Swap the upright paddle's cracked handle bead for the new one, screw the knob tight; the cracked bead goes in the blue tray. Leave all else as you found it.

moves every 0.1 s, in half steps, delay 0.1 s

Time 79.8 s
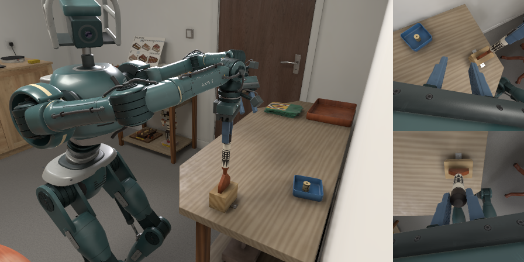C524 R523592440500600500455500411027e463549398 L546581476519577439404500471040e499554574

R500500500499608503500
R500500500499608503490
R500500500498608501500e499492503
R500500500498608501500
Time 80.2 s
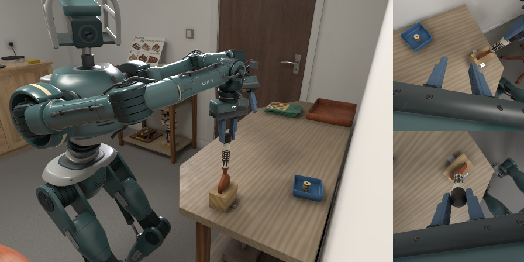C524 R524592440500600500404500470027e462547398 L546581476519577439404500471040e499554574

R500500500499608503500
R498500501499608503500e496490502
R498500501499608503500
R498500501501608502500
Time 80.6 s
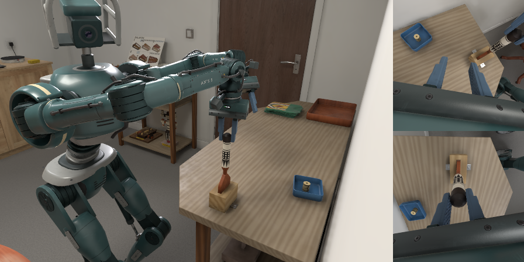C524 R524592440500600500413500550027e462545398 L546581476519577439404500471040e499554574

R498500501501610502500e499490503
R500500500501608502500
R500500500501608502500e497488504
R498500501501608502500
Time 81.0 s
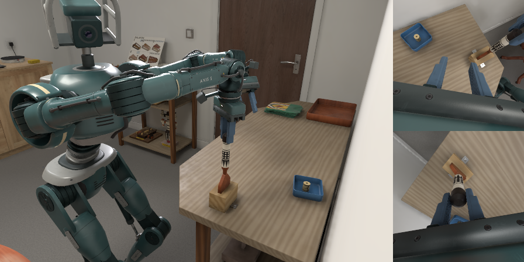C524 R524592440500600500478500598027e461543399 L546581476519577439404500471040e499554574

R498500501501610502500
R500500500501610502500e497488504
R500500500501608502500
R500500500499608503500
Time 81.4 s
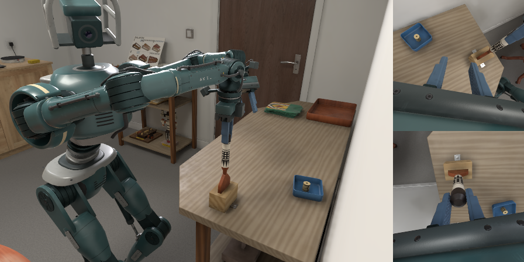C524 R524592440500600500557500582027e460540399 L546581476519577439404500470040e499554574

R500500500499608503500e497486506
R500500500498608501500
R500500500498608501500
R500500500499610503500e495488507
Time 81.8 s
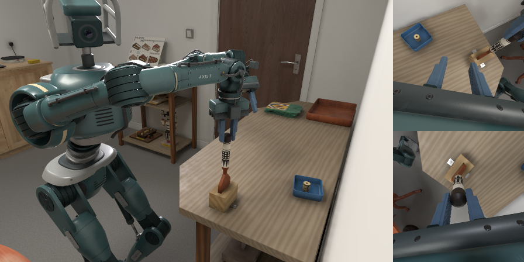C524 R524592440500600500599500514027e460538400 L546581476519577439404500471040e499554574

R500500500499610503500
R498500501499600503500
R498500501501562502500
R498500501501522502500
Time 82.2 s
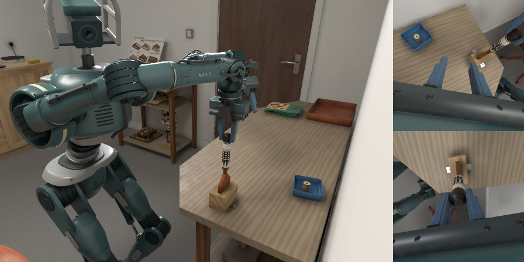C524 R524592440500600500581500442027e459536401 L546581476519577439404500471040e499554574

hold
hold
R498500501500484500510e498496501
R498500501500462500508
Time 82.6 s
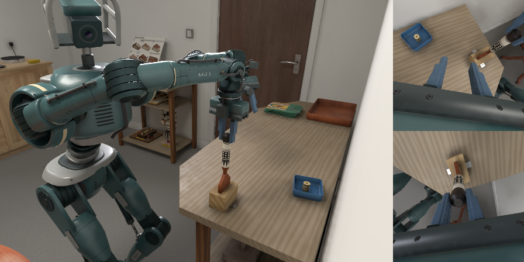C524 R524592440500600500580500440027e459535401 L546581476519577439404500471040e499554574

R500500500501432502500
R502500499503406501500
R501500497502394499500e503510492
R499500498501392497500
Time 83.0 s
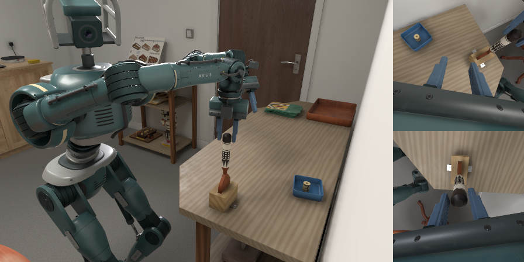C524 R524592441499600501600501493035e460538400 L546581476519577439404500471040e499554574

R500500500499392498500
R500502500500392500500e504512498
R500500500500392500500
R500498500502392499500
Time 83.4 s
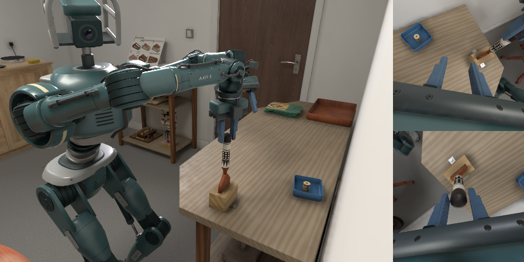C524 R524592440500600500573500568035e461540399 L546581476519577439404500471040e499554574

R500500500502392499500e503512496
R500502500499392498500
R500500500499390498500
R500500500500390500500e502508499
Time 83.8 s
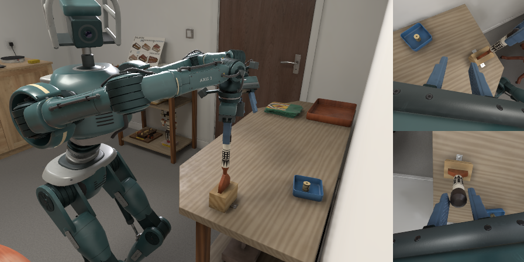C524 R523592440500600500499500600035e461544398 L546581476519577439404500470040e499554574

R500500500502392499500
R500500500502392499500
R500500500500392500500e501506502
R500500500499392498500
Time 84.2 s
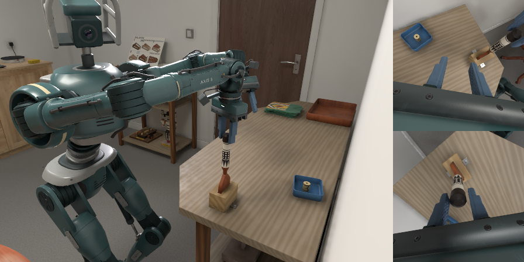C524 R524592440499600501426499567035e462545398 L546581476519577439404500471040e499554574

R500500500501392497500
R500502500502392499500e502508499
R500500500500392500500
R500498500499392498500
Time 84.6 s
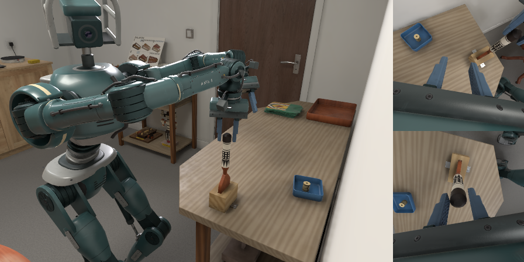C524 R524592440500600500400500491035e462547398 L546581475519577439404500471040e499554573

R500500500502390499500e502504499
R500502500502392499500
R500500500501392497500
R500500500501392497500
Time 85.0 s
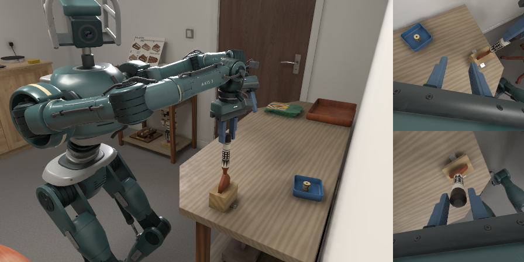C524 R523592440500600500439500421035e463549398 L546581475519577439404500471040e499554574

R500500500500392500500e502504504
R500500500500396500500
R500500500502420499500
R500500500502450499500
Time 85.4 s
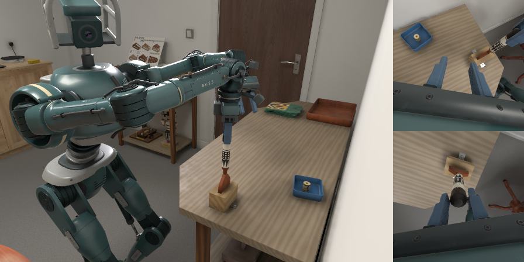C524 R524592440499600500513500401035e463550398 L546581476519577439404500471040e499554574

R500500500499476498500
hold
R500500500500500500500
hold
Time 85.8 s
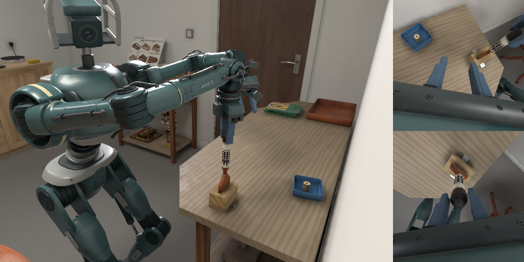C524 R523592441500600500529500404035e463550398 L546581476519577439404500470040e499554574

R500500500500504500474
R500500500500516500500e497490499
R500500500500534500500
R500500500500564500500
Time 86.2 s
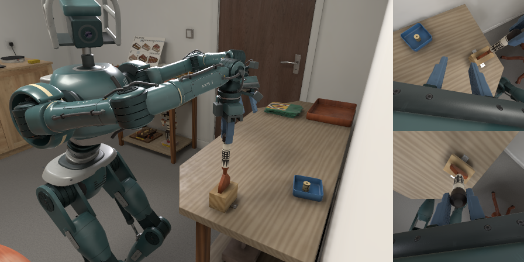C524 R523592440500600500520500402027e463549398 L546581476519577439404500471040e499554574

R500500500499588503500
R500500500499598503500
R500500500498600501500e499490503
R500500500498600501500
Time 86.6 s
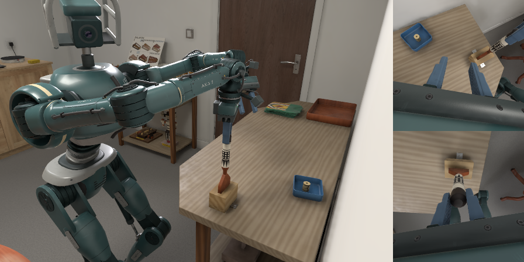C524 R524592440500600500456500410027e463549398 L546581476519577439404500471040e499554574

R500500500498602501500
R500500500499600503500e496492502
R499500498499600503500
R499500498499602503500
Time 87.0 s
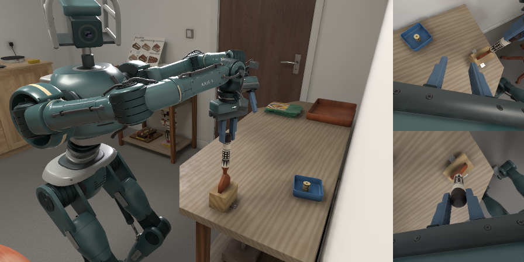C524 R524592440500600500406500466027e462547398 L546581476519577439404500471040e499554574

R498500501499600503500
R498500501499600503500e497488504
R498500501499600503500
R498500501499600503500
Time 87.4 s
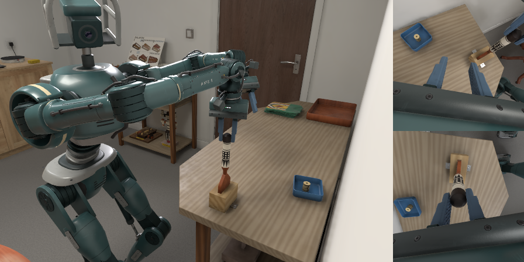C524 R524592440500600500409500541027e462545398 L546581476519577439404500471040e499554573

R498500501499600503500
R498500501501600502500e499488503
R500500500501602502500
R500500500501602502500
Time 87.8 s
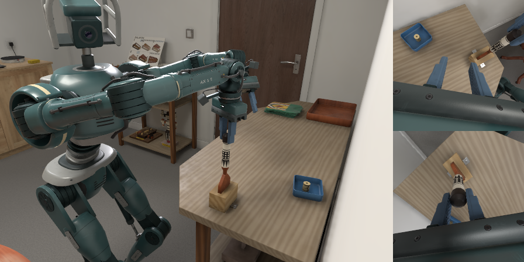C524 R524592440500600500462500593027e461543398 L546581475519577438404500471040e499554573

R498500501501600502500e496488502
R498500501501600502500
R498500501501596502500
R500500500501574502500
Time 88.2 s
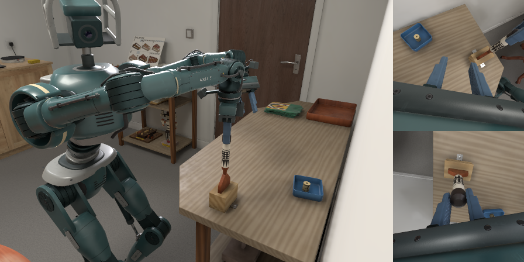C524 R523592440500600500537500593027e461542399 L546581476519577439404500471040e499554574

R500500500501550502500
R500500500501536502500
R500500500500530500500
R500500500500528500500e497490504
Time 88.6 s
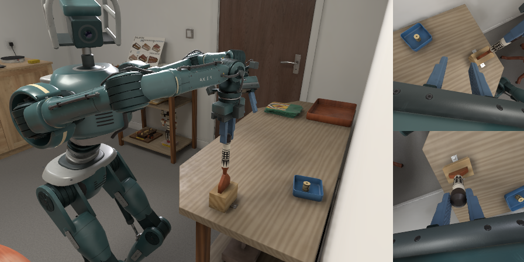C524 R523592440500600500568500573027e461541399 L546581476519577439404500471040e499554574

R500500500500526500500
R500500500500526500500
R500500500500528500500
R500500500500528500500
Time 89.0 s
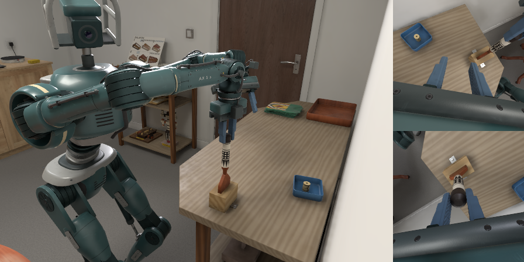C524 R523592440500600500582500557027e460540399 L546581476519577439404500470040e499554574

R500500500498526501500
R500500500499528503500
R500500500501526502500
R500500500500520500500
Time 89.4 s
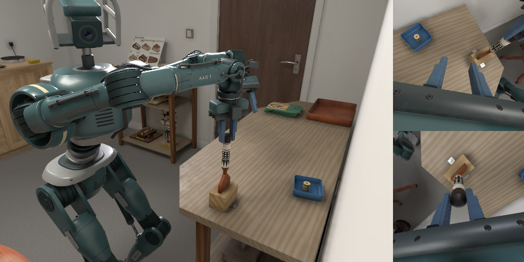C524 R523592440499600500592501539027e460540400 L546581476519577439404500471040e499554573

R500500500500514500500
R500500500500510500500
R500500500500510500500
R500500500500510500500
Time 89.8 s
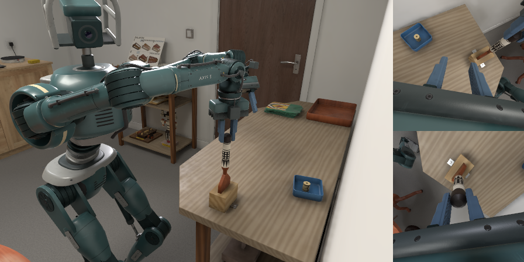C524 R523592440500600500595500530027e460539400 L546581476519577439404500471040e499554573

R500500500500510500500
R500500500500518500500
R500500500500524500500
R500500500500520500500e499492503
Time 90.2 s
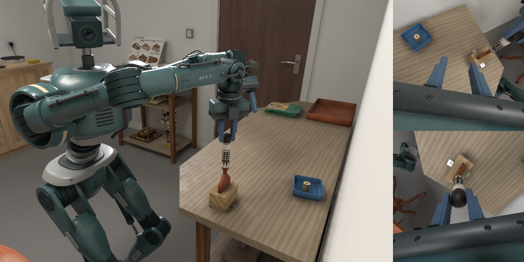C524 R523592441500600500598500520026e460539400 L546581476519577439404500471040e499554573

R500500500500514500500
R500500500498512501500
R500500500498510501500
R500500500500510500500
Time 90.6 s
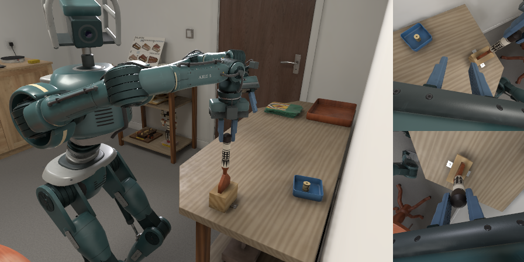C524 R524592440500600500600500510026e460538400 L546581476519577439404500471040e499554574

R500500500500512500500
R499500498500512500500
R500500500500510500500
R500500500500500500500
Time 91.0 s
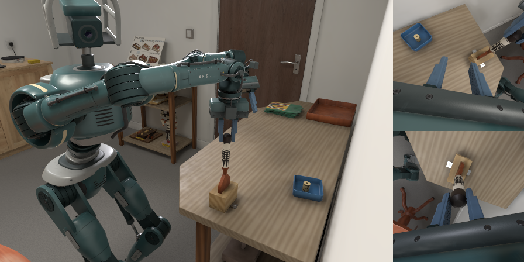C524 R523592440500600500600500503026e460538400 L546581476519577439404500471040e499554574

hold
hold
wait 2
R500500500500500500518
hold
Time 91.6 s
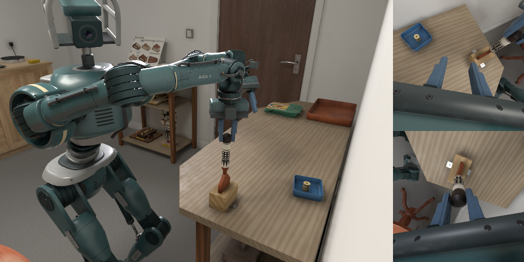C524 R523592440500600500600500504026e460538400 L546581476519577439404500471040e499554574

hold
hold
R500498500500498500516
R500486500
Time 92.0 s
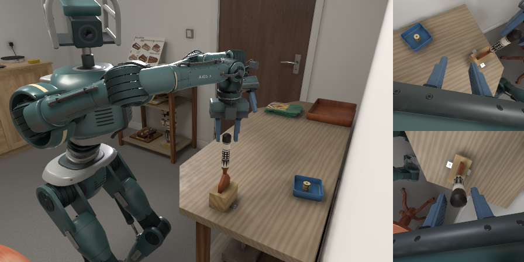C524 R523592440500600500600500504049e460538400 L546581476519577439404500471040e499554574

R500470500500500500500
R497448490
R491432475
R484442448
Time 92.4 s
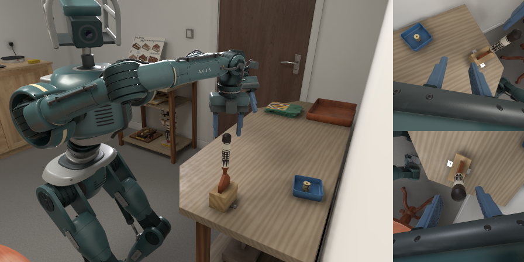C524 R523584439500600500600500504060e458534400 L546581476519577438404500471040e499554574

R475462423e466476443
R472476413e460480437
R473480419
R478486437
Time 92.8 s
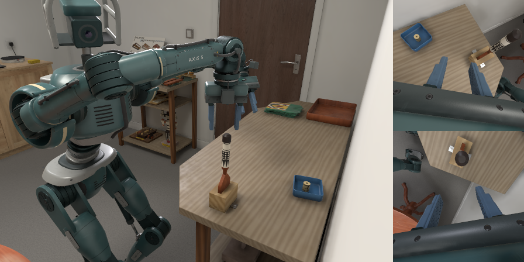C524 R518575422500600500600500504060e450530387 L546581475519577439404500471040e499554574

R486490456
R492494477
hold
hold
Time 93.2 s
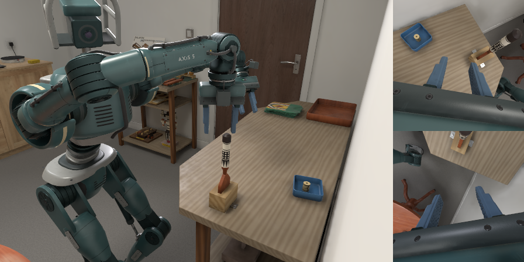C524 R515573414500600500600500504060e448530383 L546581476519577439404500471040e499554574

hold
hold
hold
hold
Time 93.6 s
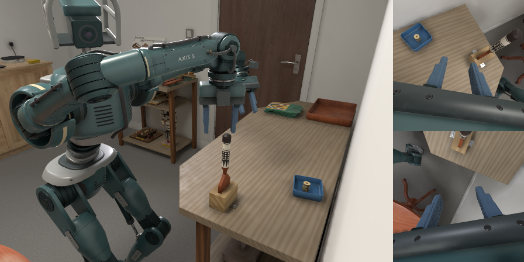C524 R515573414500600500600500504060e448530383 L546581476519577439404500471040e499554574

hold
hold
hold
hold
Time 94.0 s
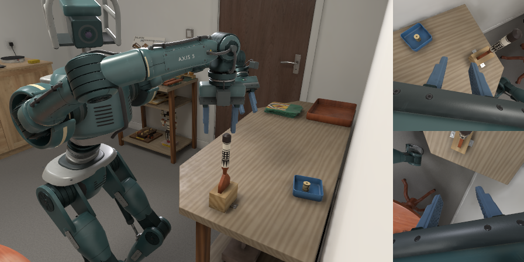C524 R515573414500600500600500504060e448530383 L546581476519577439404500471040e499554574

hold
hold
hold
hold
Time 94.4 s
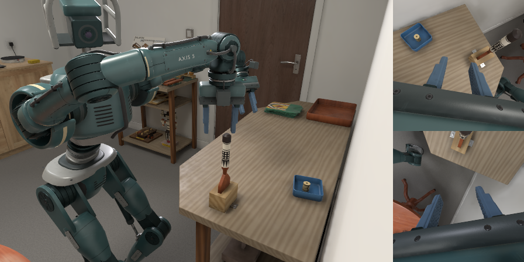C524 R515573414500600500600500504060e448530383 L546581476519577439404500471040e499554573

done
